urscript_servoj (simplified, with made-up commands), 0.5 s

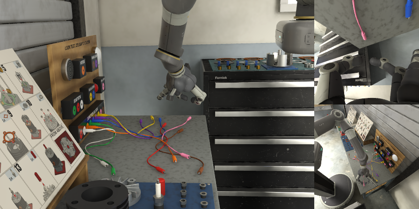R joints -41 81 -54 113 36 30 -12, 463 -237 80, -16 -64 -75, 92 -38 12, 17, tips 0 -22 158, 30 124 157, 0 19 160, -30 125 157. Torso joints 904. Base. Camera 275 1131 411, 22 -94 -24, -97 -22 -3
servoj([-0.7079, 1.4180, -0.9393, 1.9765, 0.6239, 0.5314, -0.2049])
rq_move(227)
set_thumb([0.000, -0.022, 0.158])
set_index([0.030, 0.124, 0.157])
set_middle([0.000, 0.019, 0.160])
set_ring([-0.030, 0.125, 0.157])
set_torso([0.904])
set_base([0.000, 0.000, 0.0000])

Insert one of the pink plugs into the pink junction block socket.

servoj([-0.7037, 1.4305, -0.9176, 1.9751, 0.6423, 0.4964, -0.2009])
set_thumb([0.000, -0.021, 0.157])
set_index([0.030, 0.125, 0.157])
set_middle([0.000, 0.018, 0.159])
set_base([0.000, 0.000, 0.0003])
